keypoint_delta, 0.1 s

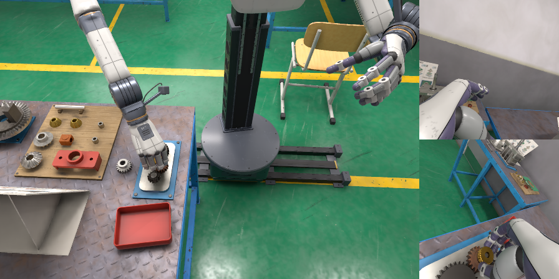R -153 712 495, 0 100 0, 54 0 -84, 24, tips 15 28 124, 21 68 125, 4 66 125, -12 62 122, -28 63 109. L 267 363 446, -87 44 -23, -6 36 93, 96, tips 15 12 123, 21 -106 124, 4 -106 125, -13 -107 122, -28 -104 102. Base. Camera 1547, 0 78 63, 100 0 0

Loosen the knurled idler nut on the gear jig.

R501500500504500484496500516t503524491i499484495m501493497r500500500l500500500 L500500500 B500500500
